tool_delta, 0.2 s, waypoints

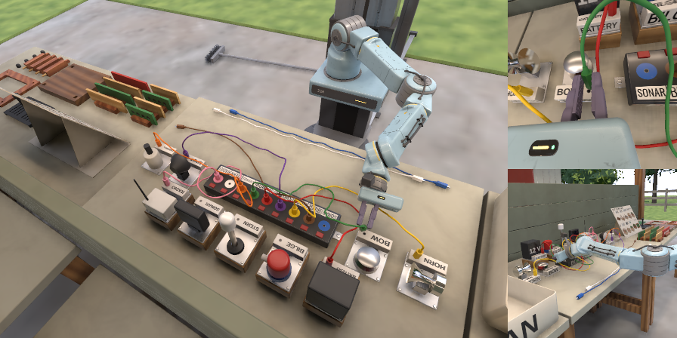R 220 691 369, -39 38 -84, -91 -1 42, 13. Camera 768, -7 77 63, 100 9 0

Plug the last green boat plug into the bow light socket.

R498500500500515500487
